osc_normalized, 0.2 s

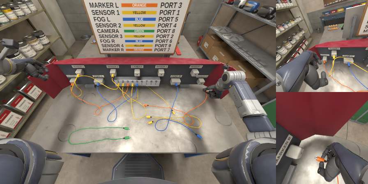R 542 -490 874, 37 43 -82, -11 -86 -50, 3, tips 17 34 107, 18 57 109, 7 45 62, -10 43 55, -22 42 50. L 473 446 1104, 19 -32 -93, -87 -50 0, 15, tips 18 -26 106, 17 -69 107, 6 -44 74, -10 -41 66, -22 -40 59. Base. Head 0 52. Camera 108 0 1435, 61 0 -79, 0 -100 0

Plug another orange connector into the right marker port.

[0.089, -0.001, 0.001, 0.000, 0.000, 0.000, 1.00, 0.000, 0.000, 0.000, 0.000, 0.000, 0.000, 0.000, 0.000, 0.000, 0.000, 0.000, 0.000, 0.000, 0.000, 0.000, 0.000, 0.000, 0.000, 0.000, 0.000, 0.000, 0.68, 0.000, 0.000, 0.000, 0.000, 0.000, 0.000, 0.000, 0.000, 0.000, 0.000, 0.000, 0.000, 0.000, 0.000, 0.000, 0.000, 0.000, 0.000, 0.000, 0.000]
